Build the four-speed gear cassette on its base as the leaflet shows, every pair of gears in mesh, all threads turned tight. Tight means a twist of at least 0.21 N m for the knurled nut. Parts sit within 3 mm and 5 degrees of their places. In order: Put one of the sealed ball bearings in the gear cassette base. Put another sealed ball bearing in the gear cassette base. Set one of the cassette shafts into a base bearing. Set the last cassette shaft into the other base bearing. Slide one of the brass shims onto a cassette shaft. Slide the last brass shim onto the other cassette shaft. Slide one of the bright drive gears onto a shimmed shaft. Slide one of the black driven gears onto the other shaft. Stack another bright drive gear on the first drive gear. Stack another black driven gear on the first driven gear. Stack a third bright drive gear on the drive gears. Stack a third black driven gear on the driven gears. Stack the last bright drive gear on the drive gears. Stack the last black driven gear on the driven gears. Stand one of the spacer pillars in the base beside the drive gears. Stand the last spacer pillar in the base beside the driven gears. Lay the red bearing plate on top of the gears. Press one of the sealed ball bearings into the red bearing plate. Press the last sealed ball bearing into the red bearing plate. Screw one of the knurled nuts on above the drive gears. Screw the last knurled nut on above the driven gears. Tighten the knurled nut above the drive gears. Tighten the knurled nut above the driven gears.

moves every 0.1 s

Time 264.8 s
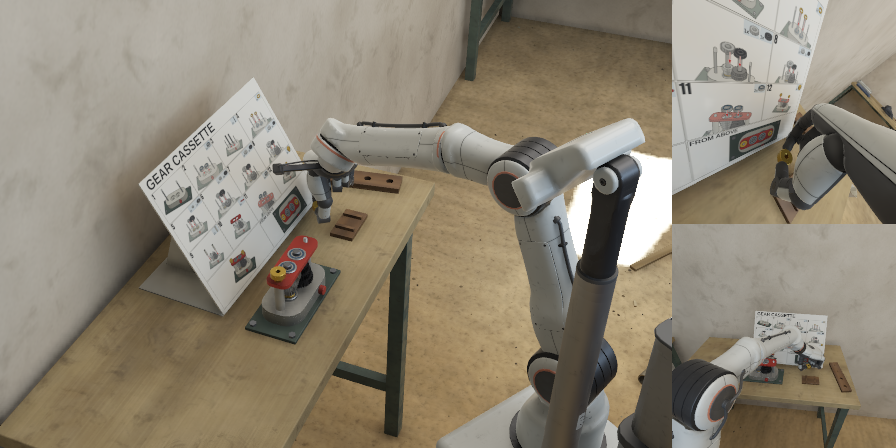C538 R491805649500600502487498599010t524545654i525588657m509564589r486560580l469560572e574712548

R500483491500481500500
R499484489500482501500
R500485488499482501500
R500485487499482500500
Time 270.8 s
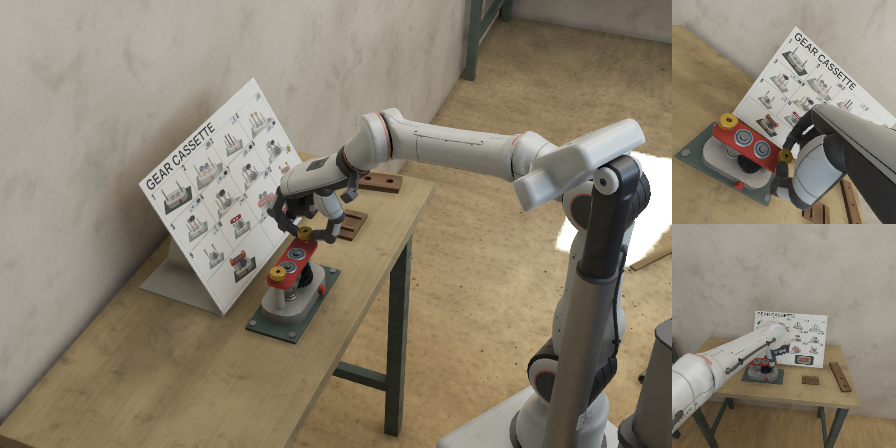C538 R486785602497600502408497540010t525546654i525589657m509564589r486561579l469560572e598705526

R497500490499500500500t500499500i500501500
R496501481t500498500i500501500
R507501483t501498500i500502500
R518499492t500498500m500498507r500497504l500500503
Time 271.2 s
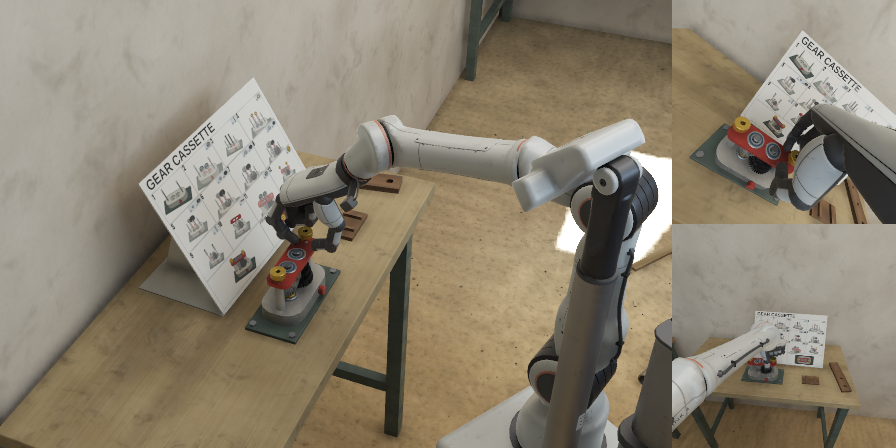C538 R486786596498600501408497540012t525544654i525591657m509564589r486561579l469560572e600705524

R514498507t500498500m500497510r500497509l501497507
R504499518i499500499m500498510l500498504
R509500523m500500506r500500505l500499502
R516499524i499497498r500500503l500500502
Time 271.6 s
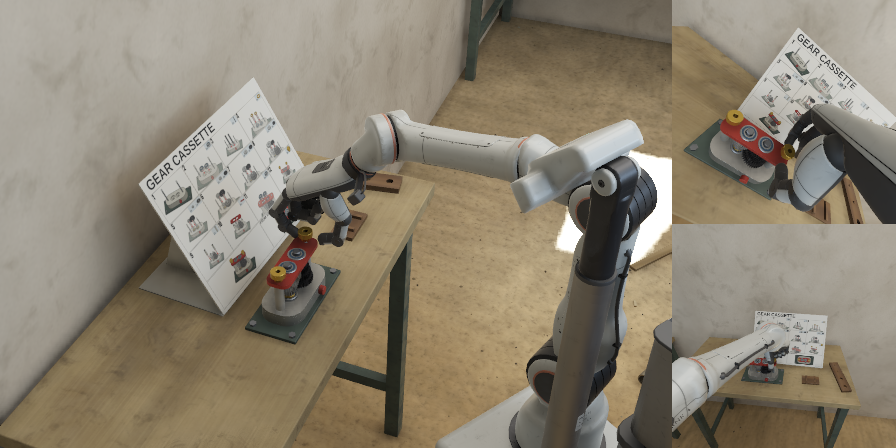C538 R489785602498600502408497539019t525542654i523602659m509561601r486558589l469557578e600705524

R497500521i500489497
R472501516i502487496l501500502
R476501501i501496499l501499502
R493500486i500501500m500500502r500500502l501498503
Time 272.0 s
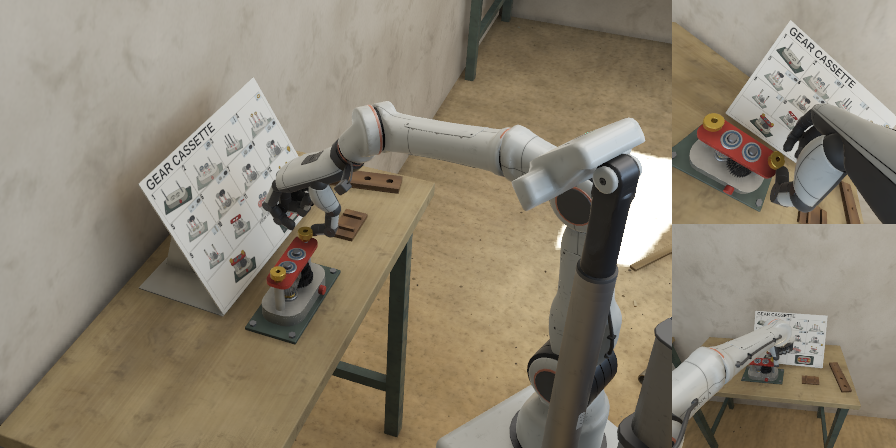C538 R484785606498600501408498539017t520538654i525590655m509561602r486557590l469556581e594706530

R492499479i499502501l500499502
R487500481t505505500l500500501
R506500482t506509499
R530500484t503510498
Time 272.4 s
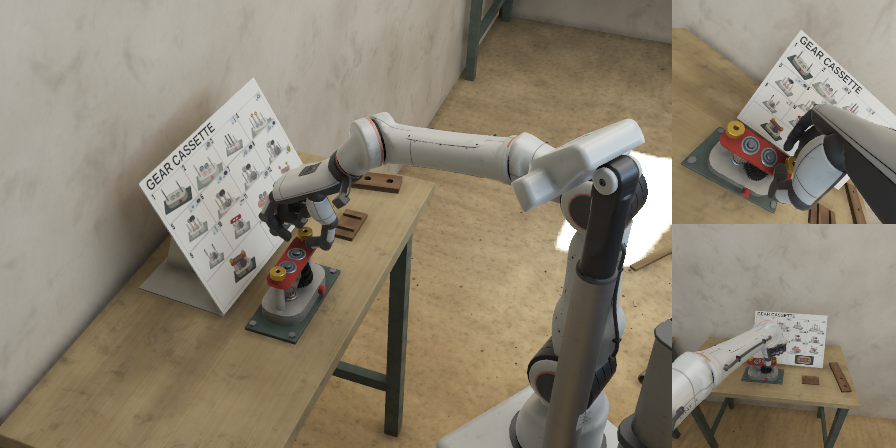C538 R484786597498600501408497540013t526542655i524592656m509561603r486557592l469556583e597705526

R526498498t500503499l501500501
R509499515t499499500m499500501r500500501
R510500523t498497501i500497499
R516500522i500495499
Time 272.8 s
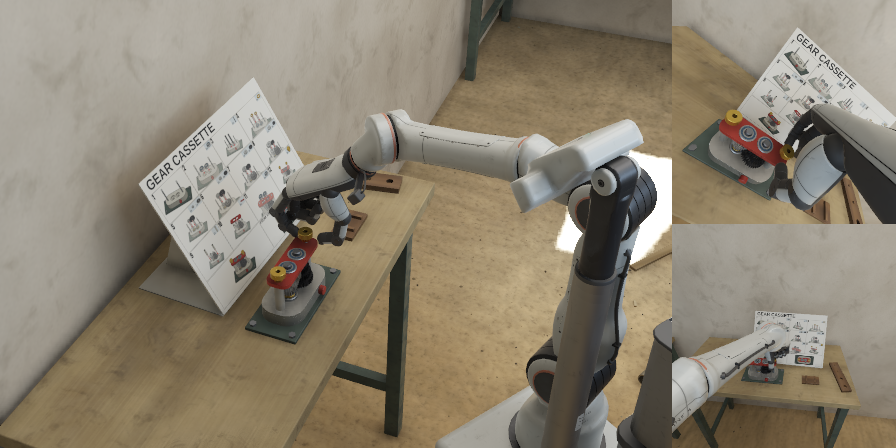C538 R489785602498600502408497539018t525542655i523602659m508561604r486557593l470556584e600705524

R497501520i500489497
R472501516i502487496
R476500501i501495498
R492499485i500501500m500501501l500500501
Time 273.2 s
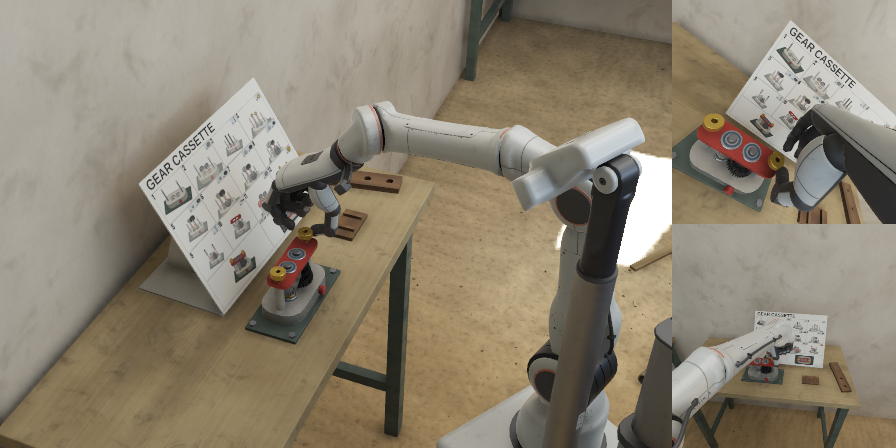C538 R484785606498600501408498539017t520538655i525589656m508561604r486557593l470556584e594706530

R492499479t504504499
R487500481t506506499
R507500483t506510498
R530500485t504510497
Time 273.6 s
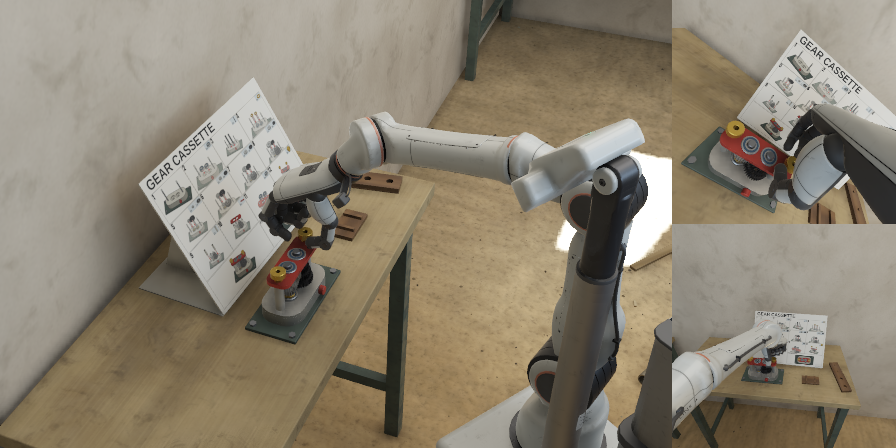C538 R484786597498600501408497540013t526542655i525592656m508562605r486557593l470556584e597705526

R526498498t501503499
R509499514t499499500
R510500522t498497501
R516500522i499495499
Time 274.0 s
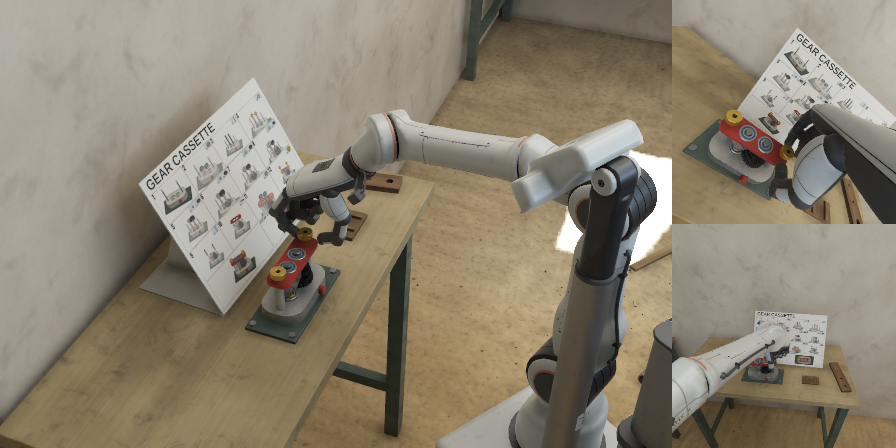C538 R488785600497600502408497539018t525543654i524601659m508562605r486557593l470556584e600705524

R497501520i500489497
R472501516i501487496
R475500501i501495498m500500501r500500501
R493500485i500500501
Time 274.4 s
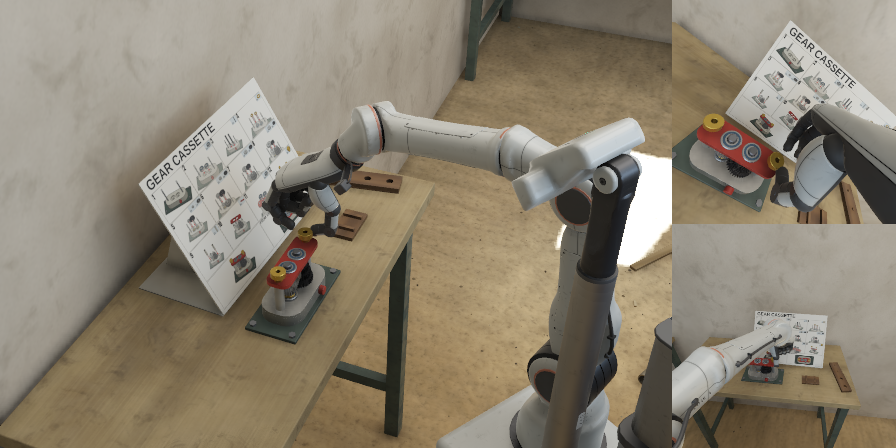C538 R483785606498600501408498539017t520537655i525590656m509562605r486557594l470556585e594706530

R493499479t504504500i500502501
R487500481t506506499
R506500483t506510498
R530500485t503510497
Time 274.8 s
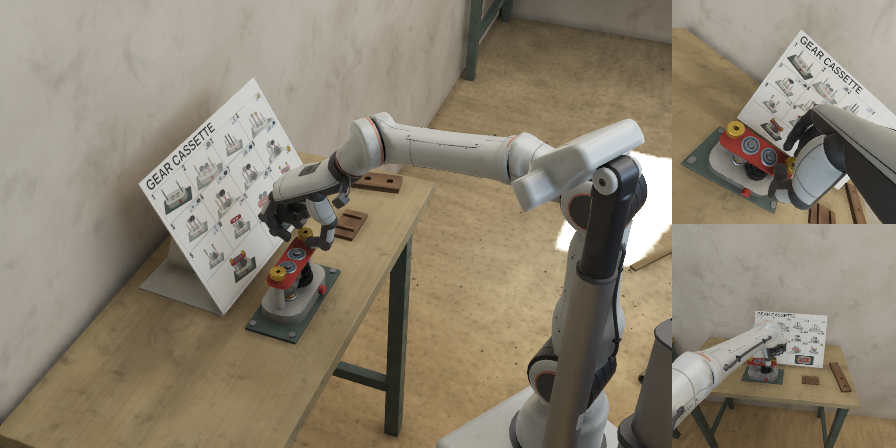C538 R484786597498600501408497540013t526543655i525592657m509562606r486557594l470556585e597705526

R527498498t500503499
R509498514t498498500
R509500522t498497501
R519500521i499495498
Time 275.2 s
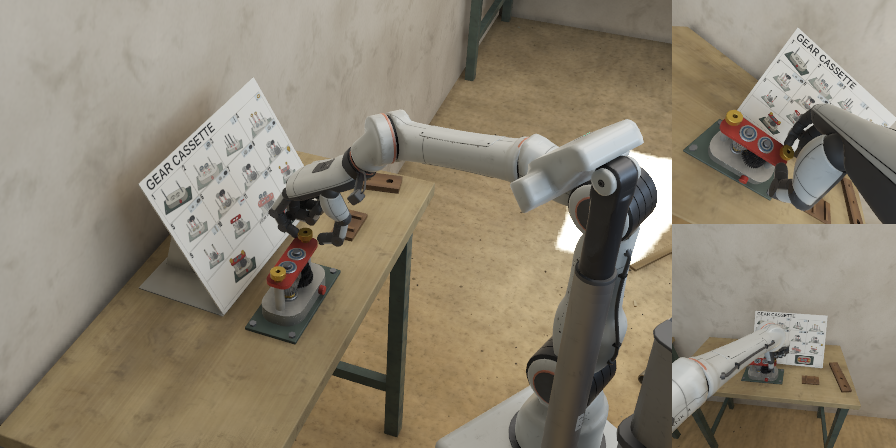C538 R488785600497600502408497539018t525542654i525601659m508562606r486557594l470556585e600705524

R518500512i500489497
Ri501486496
Ri502488496
R501500497i501490496
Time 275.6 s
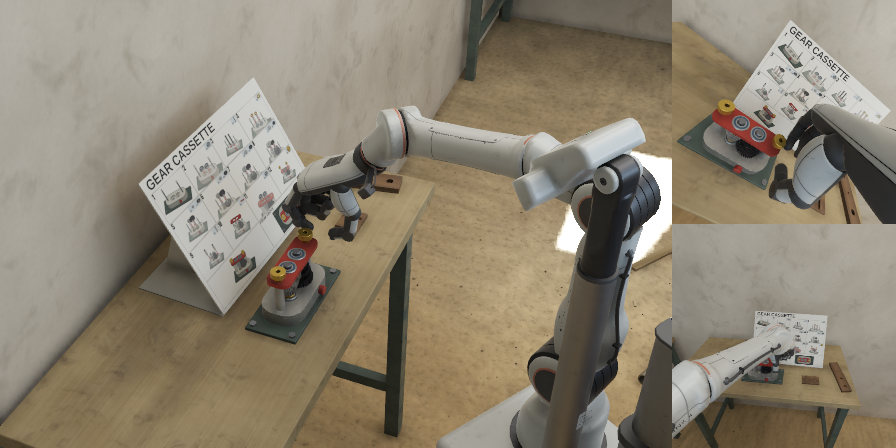C538 R493786604498600501409497540015t524541655i524593657m509562605r486557594l470556585e601705524

Ri501491496
hold
hold
R486498502
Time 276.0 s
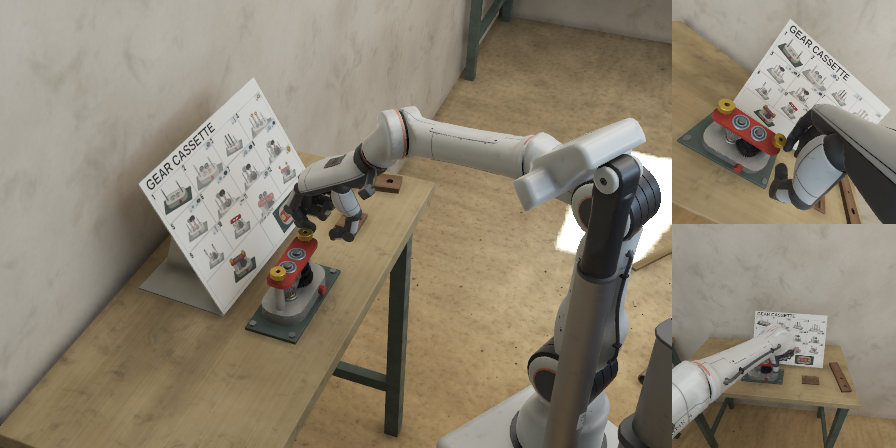C538 R494786604498600501409497541013t524542655i525590656m509562605r486557594l470556585e601705523

R465498510
R465499504i500499498
R487500489i499503501
R494499481i499505502
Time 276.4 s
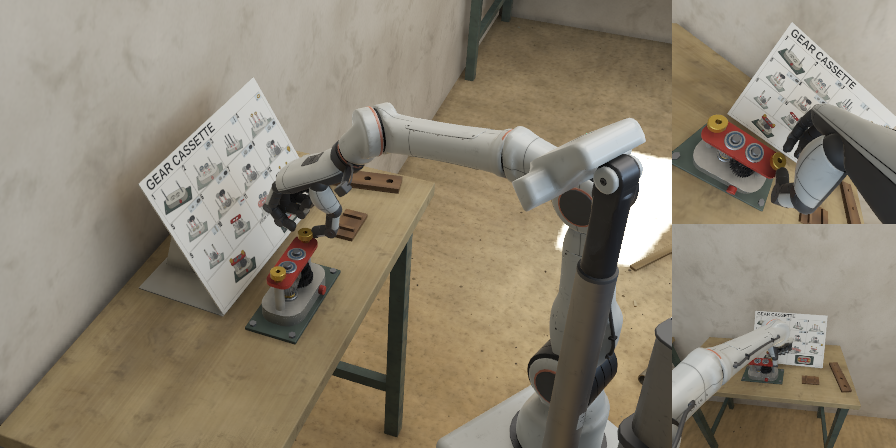C538 R484785605498600501408498540017t520537655i525587654m509562605r486557594l470556585e594706529

R486500481t505506499
R497500483t506508498
R523500482t504511497i500501501
R530499492
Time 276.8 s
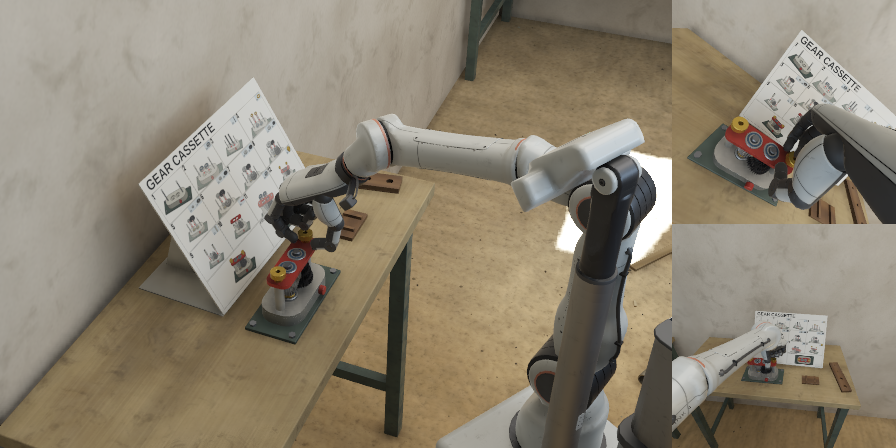C538 R485786597498600501408497540013t526543654i525591656m509562606r486557594l470556585e600705524

R513499509t499500500
R507500520t498497501
R516500522i499496498
R506501521i499491497
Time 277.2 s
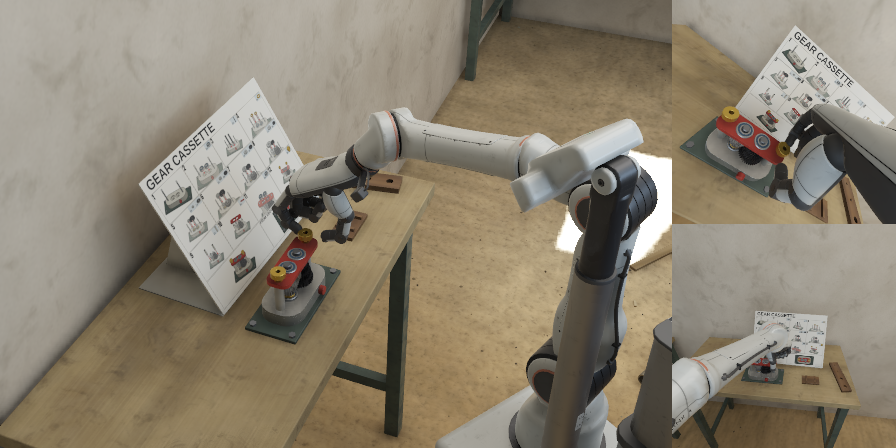C538 R491785603498600502408497539019t525542655i523601659m508562606r486557594l470556585e600705524

R479501519i501486496
R471500508i501490497
R488500491i500499500
R494499481i499502501
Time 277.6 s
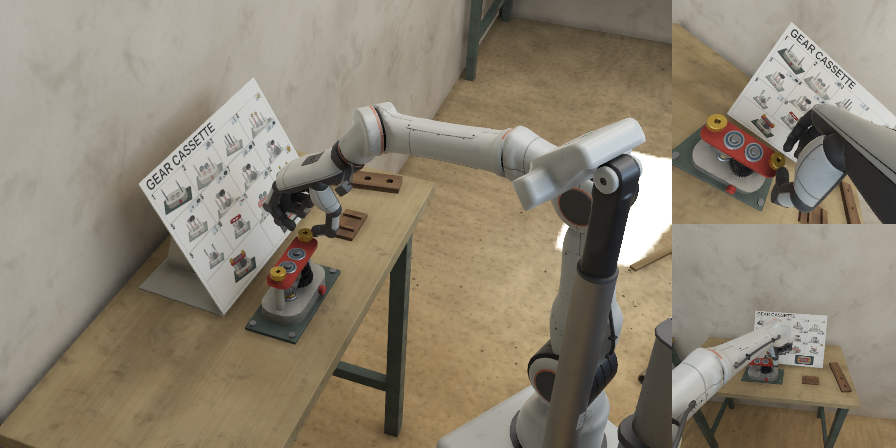C538 R484785606498600501408498539017t520537655i525589656m509562605r486557594l470556585e594706529

R486500480t505505499
R497500482t506508498i500501500
R524500482t504511498i500501500
R530499492t501505499
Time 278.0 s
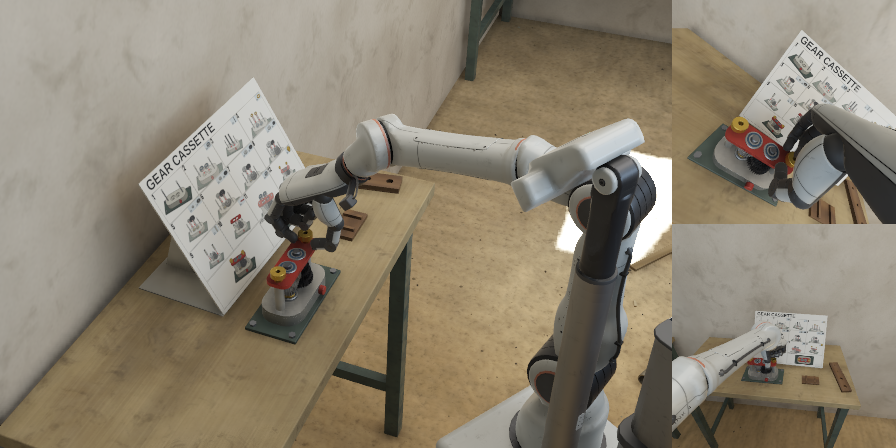C538 R487785596497600501408497540013t526543654i525593657m509562606r486557594l470556585e600705524

R514499510t499499500
R507500521
R516499524i499497499
R506500522i499492498
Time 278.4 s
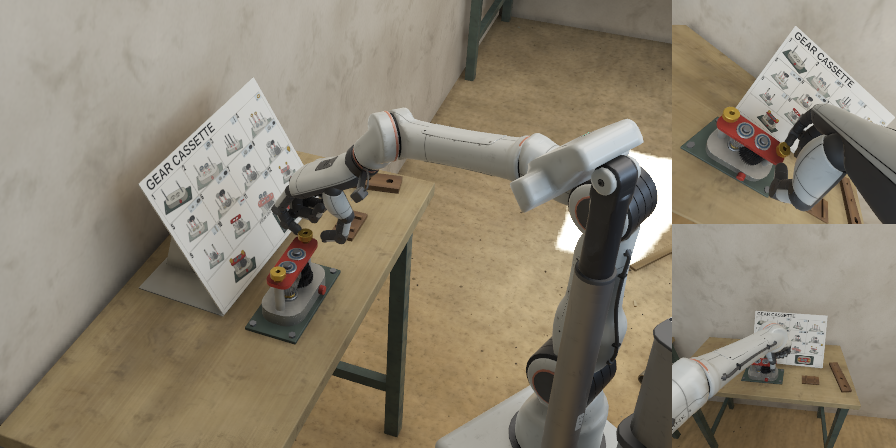C538 R490785603498600502408497539019t525542654i524601659m508562606r486557594l470556585e600705524

R480501520i500486496
R472501508i501490497
R486501491i500498499
R494499481t502503500i500502500
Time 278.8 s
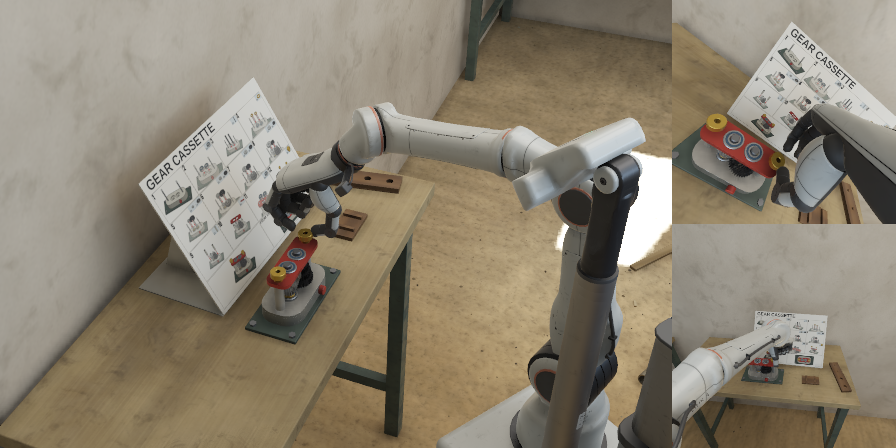C538 R484786605498600501408498539017t519537655i525590656m509562605r486557594l470556585e594706529

R486500480t505504500
R497499481t507507499
R523499481t507512497
R530499492
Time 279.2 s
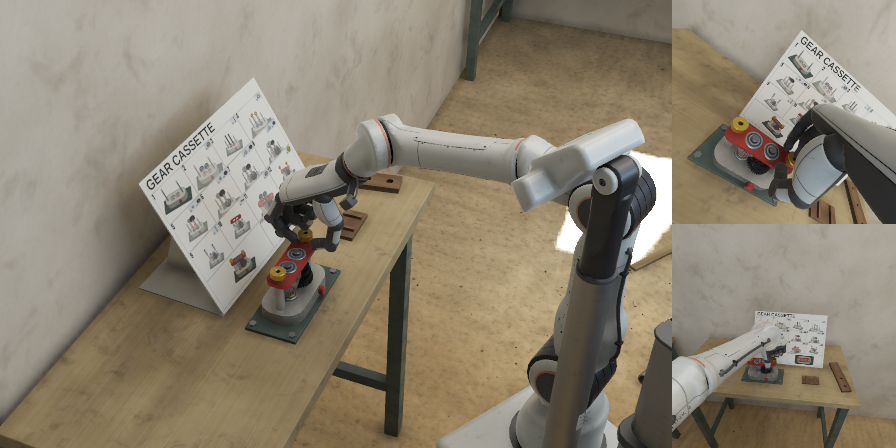C538 R485786597498600501408497540013t525542654i525592656m509562606r486557594l470556585e600705524

R514499509t499500500
R507500521t498498501
R516500524i499496500
R507499529i497497500
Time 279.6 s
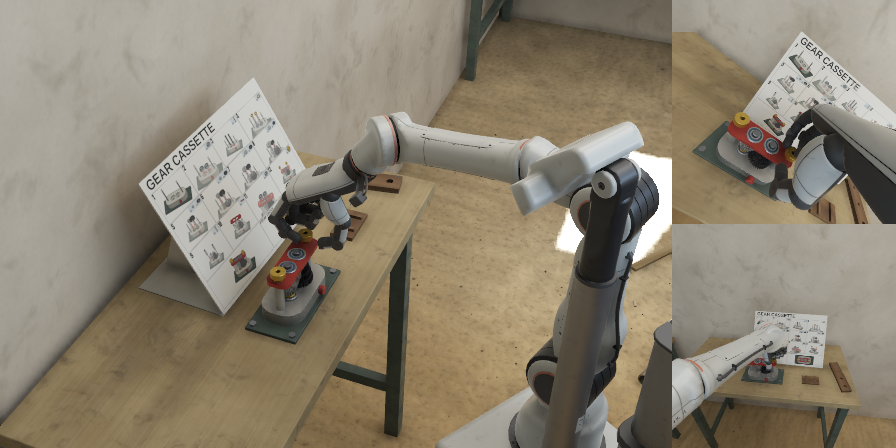C538 R488785597497600500407497537016t524542655i528597658m508562606r486557594l470556585e600705523

R484500537t500499500i496494499
R478502526i496490497
R488502493i500497499
R494499480i500501500
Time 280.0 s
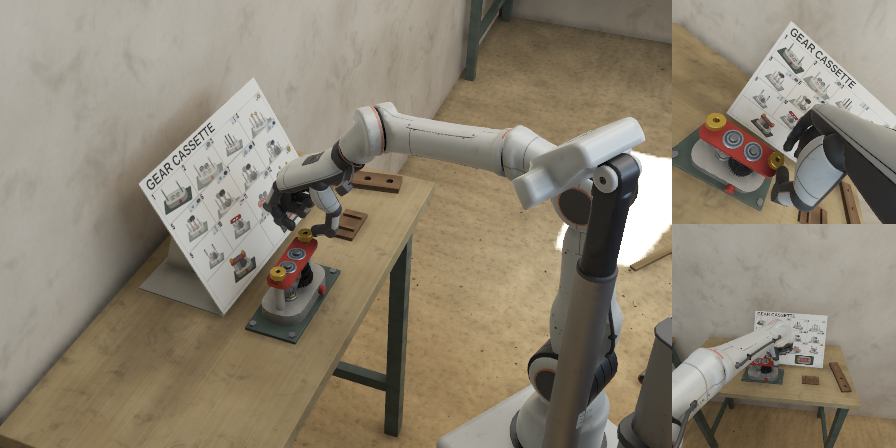C538 R484786605498600501408498539017t520538655i525591656m509562605r486557594l470556585e594706529

R486499480i500501500
R497499482t506506498
R523499481t507511497
R529499492t503506498
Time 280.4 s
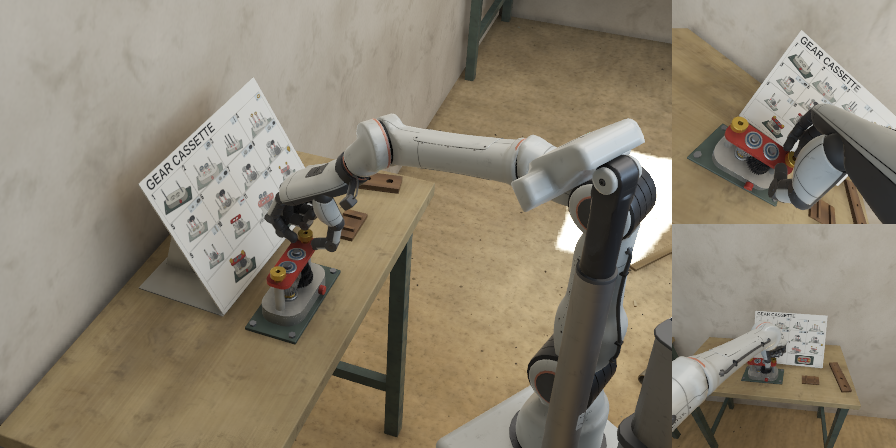C538 R487785596497600501408497540014t526542654i525593657m509562606r486557594l470556585e600705524

R514499509t499500500
R508500521
R516500524i499496499
R520499523
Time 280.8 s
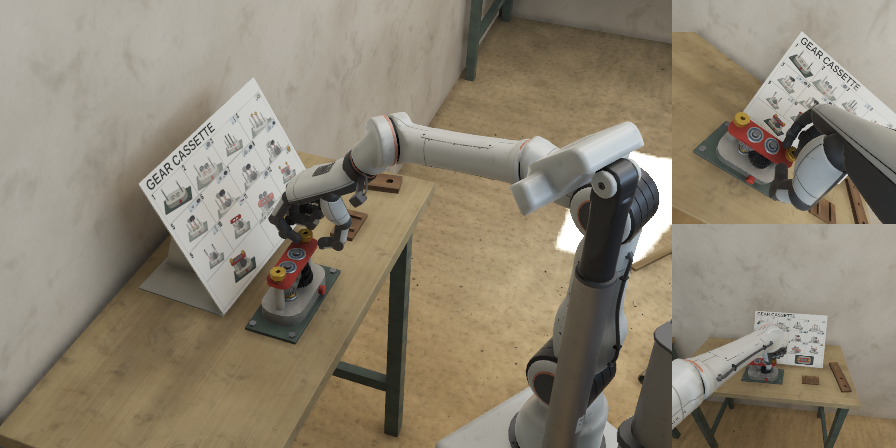C538 R489785597497600500407497537017t525542654i528598658m508562606r486557594l470556585e600705523

R517500523
Ri496490497
Ri495487496
Ri494485495
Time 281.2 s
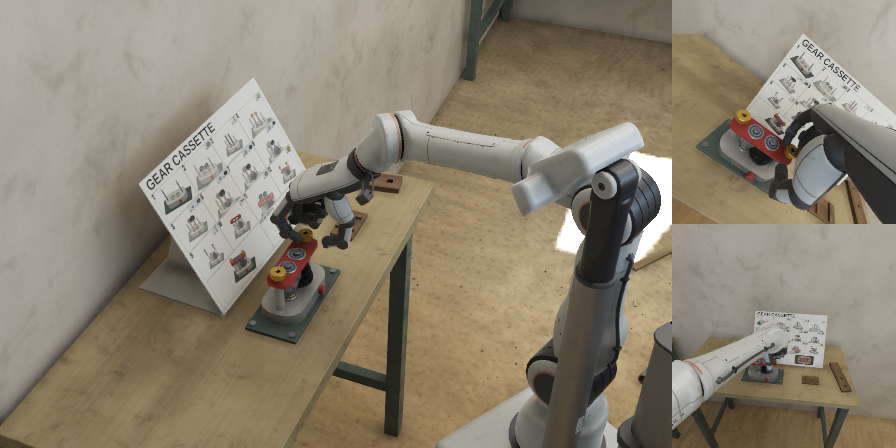C538 R490785597497600499406497535019t524541654i530601659m508562606r486557594l470556585e601705523

Ri494483495
Ri494481494
Ri494480493
Ri495478493
R501500502500500500500t499493501i493484493 B500500500
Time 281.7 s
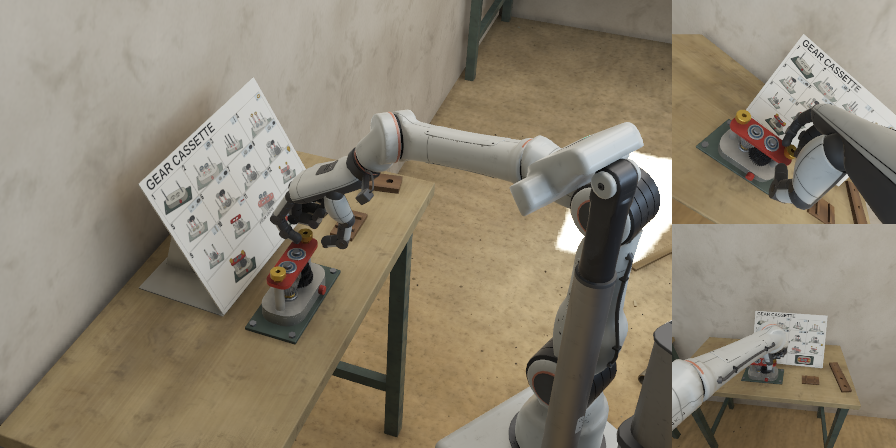C538 R490785597497600500406497533018t524541654i528600659m508562606r486557594l470556585e601705523

Rt499493500i492485492
Ri496486491
Rt500498500
hold
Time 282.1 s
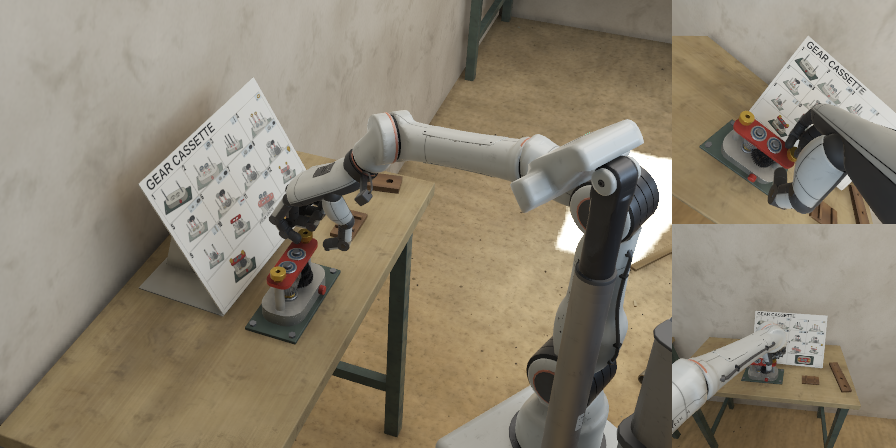C538 R489785596498600499405498531024t523535654i523598657m508562606r486557594l470556585e601706524

hold
R495497492t501507500i500490497
R485497478i501493499
R485498479i500500502
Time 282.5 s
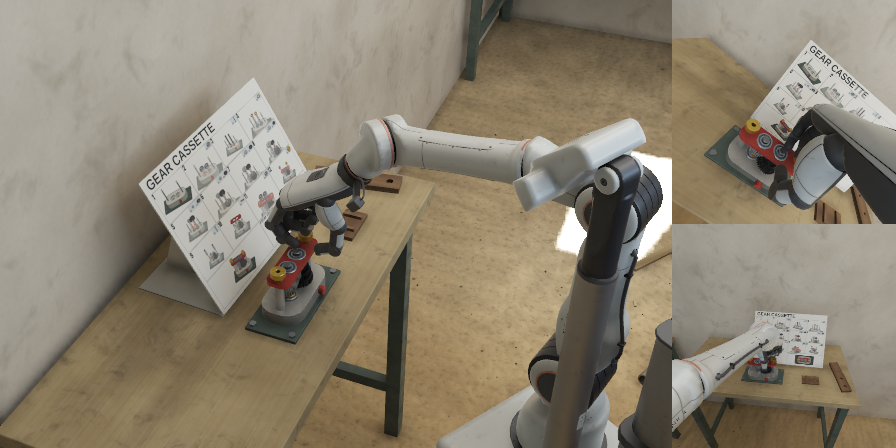C538 R485785590497600499406498533015t524540655i525591655m509562605r486557594l470556585e601705523

R490500493
R494499505t500498499i500499500r500500499
R496499512t500501499i501495499m500500497r500500497l500500498
R500500514t500499500i500499500m501500500r500499500l500499500
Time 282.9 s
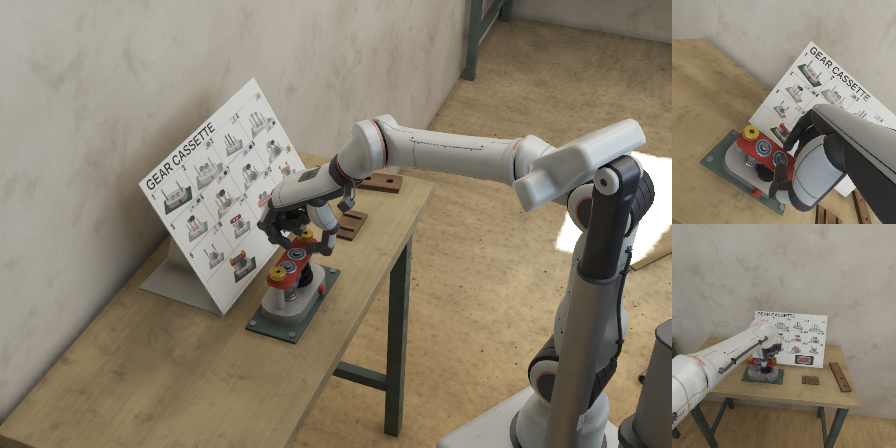C538 R482785593497600499406498534013t524541654i525589656m509562604r486557592l469556583e599705525

R503500513t500501501i499502501m500500501r500500501
R503500508l501500501
R502500503
hold
hold
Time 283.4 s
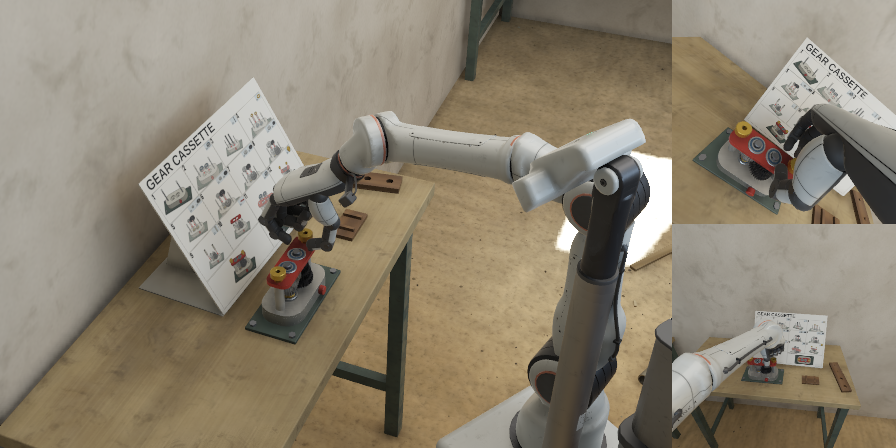C538 R483785595497600499406497534014t525541655i524592657m509562605r486557594l470555585e598705526

hold
R501494500t500497500i500503500
R501487500
R501479500
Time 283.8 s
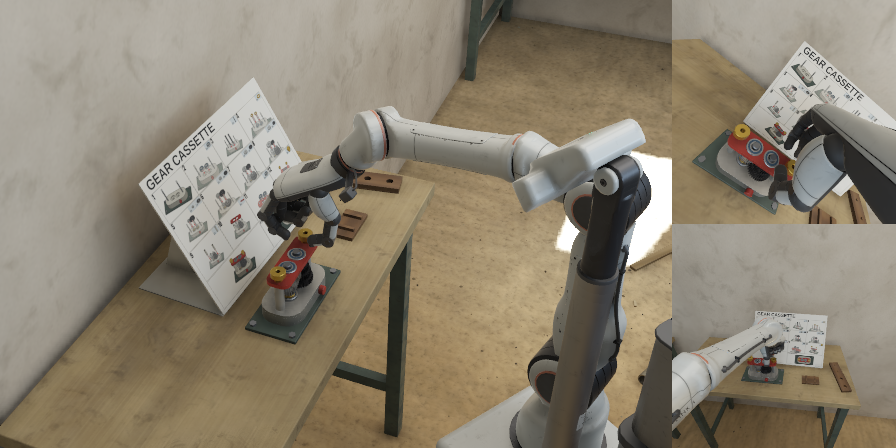C538 R483782595497600499406497534018t524539655i524595657m509562605r486557594l470555585e598705526

R501474500
R501477500
R501484500
R501492500
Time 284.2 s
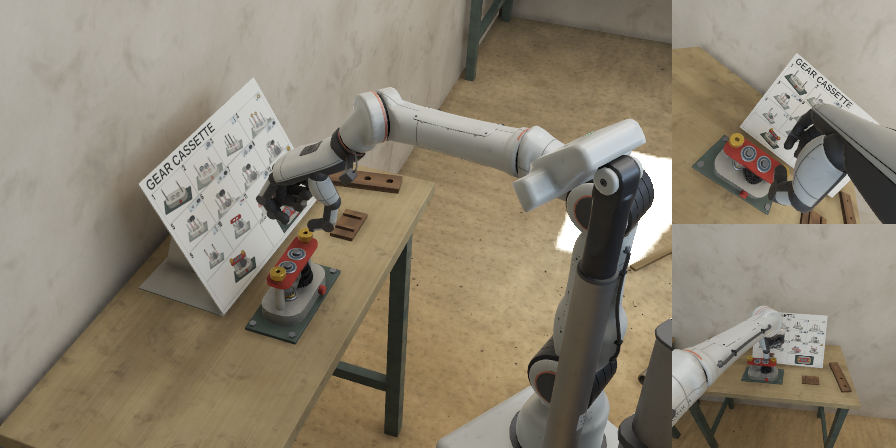C538 R483773595497600499406497534019t524538655i524595657m509562605r486557594l470555585e599705525

hold
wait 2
Rt500496505i499504506m500500506
Rt500484516i499522518m499502527
Rt499466521i502539520m498531558
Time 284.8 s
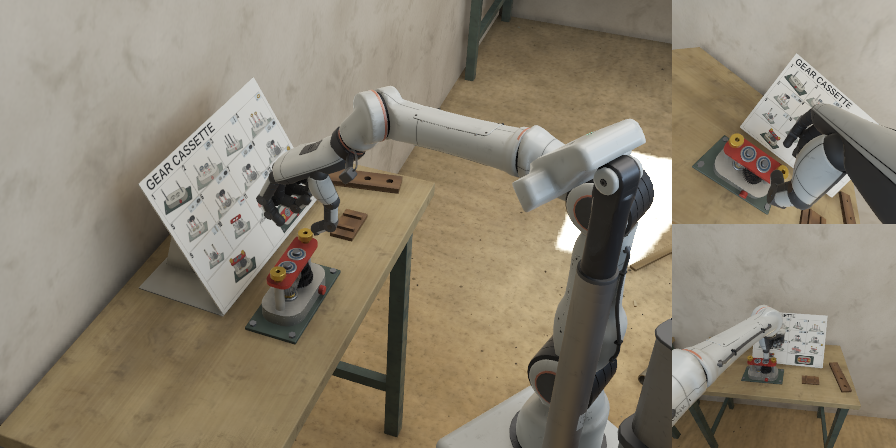C538 R483773595497600499406497534030t524532663i523605667m508561617r486557594l470555585e599705525

Rt500457514i506542510m500576561
Rt498465503m501571537
Rt498482498i508510499m502544509
Rt498494498i505503499m501521500
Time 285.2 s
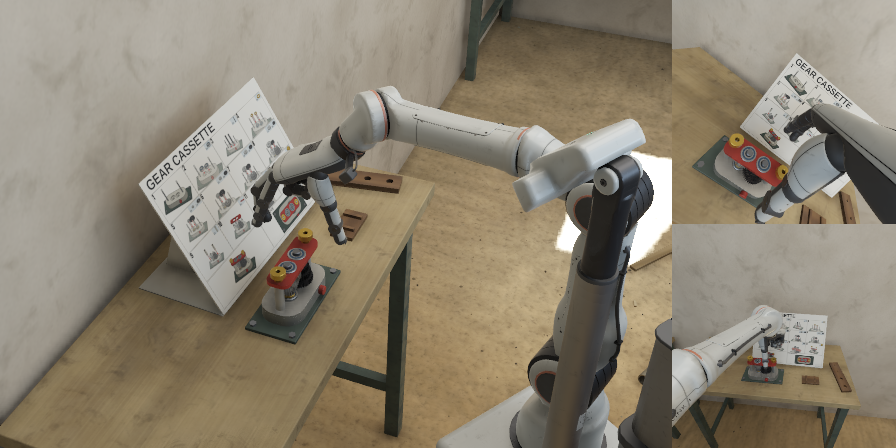C538 R483773595497600499406497534136t522485676i532648677m508640678r486557594l470555585e599705525

hold
Rt499502501i501496501m500495500
R500497498500499500500t500508502i501495500m500489500
R499495495500497500500t500514502i501494499m500489500
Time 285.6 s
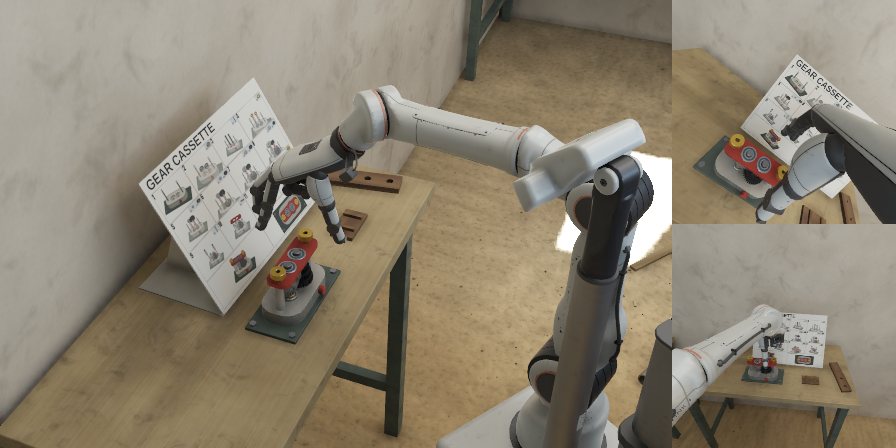C538 R483773595497600499406497533130t521487676i533638680m508640678r486557594l470555585e599705525

R498496493500495500500t500513501m500489500
R497498492500494501500i500499498m500489500
R497500491500494501500t500502498i500495499m500488500
R498500491500495500500t500503498i500490499m501488499
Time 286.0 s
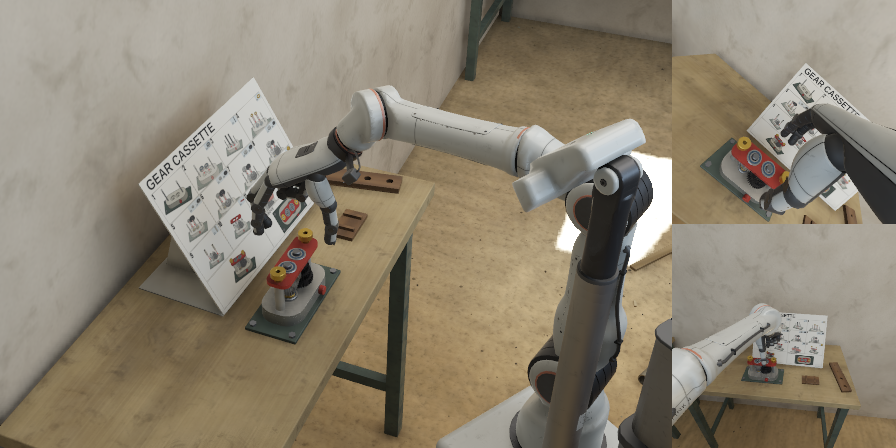C538 R481772591497600500403497524105t522501677i534631678m509623678r486557594l470555585e599705525

R497499491500495500500t500508499i500490499m501488499
R497499491500494500500t500511500i500490500m500488500
R497499491500494500500t500512500i500487500m500488500
R497499491500494500500t500511500i500487500m500489500
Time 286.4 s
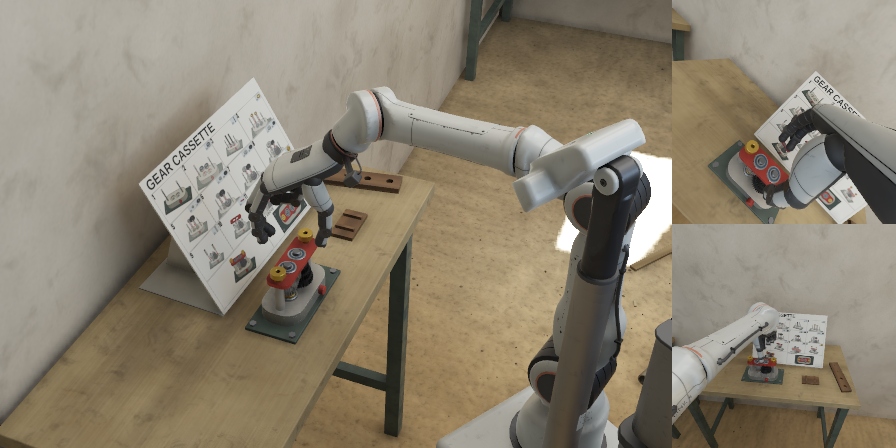C538 R479772587497600500401497516075t522514677i534615678m509607678r486557594l470555585e598705526

R497499491499494501500t500510500i500488500m500488500
R498500491499494501500t500511500i500488500m500489500
R498500492500494500500t500510500i500488500m500496500
R497499491500495500500t500510500i500488500m500496500
